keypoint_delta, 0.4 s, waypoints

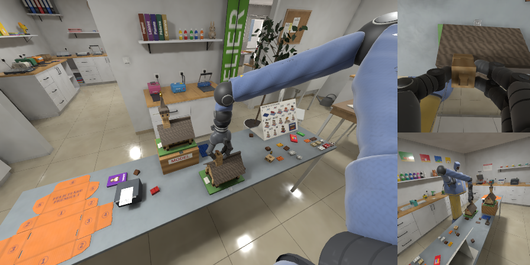R 109 546 507, 2 100 1, 92 -3 38, 30, tips 0 -28 176, 15 25 177, -15 25 177. Base. Camera 769, 0 61 79, 100 0 0

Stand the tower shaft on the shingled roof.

R500501501487499493512499503t500493500i500509500m500509500 B500500500
